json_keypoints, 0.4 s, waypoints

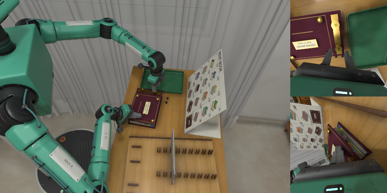R 522 -110 65, 81 11 -57, -57 -8 -82, 0. L 657 33 103, 0 0 -100, 69 72 0, 38. Base. Camera 436 -737 1014, 12 61 -78, 97 -23 -3
{"right": {"points": [424.4, -123.9, 133.3, 527.6, -109.4, 73.0, 516.3, -111.1, 56.6]}, "left": {"points": [657.5, 32.4, 222.9, 677.1, 53.5, 102.9, 637.2, 11.5, 103.0]}, "base": [0.0, 0.0, 0.000]}

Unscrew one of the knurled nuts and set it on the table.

{"right": {"points": [425.3, -124.1, 133.8, 527.6, -109.3, 72.1, 516.1, -111.2, 55.8]}, "left": {"points": [657.8, 32.5, 213.9, 676.2, 52.5, 93.8, 638.4, 12.8, 93.9]}, "base": [0.1, -0.6, 0.000]}
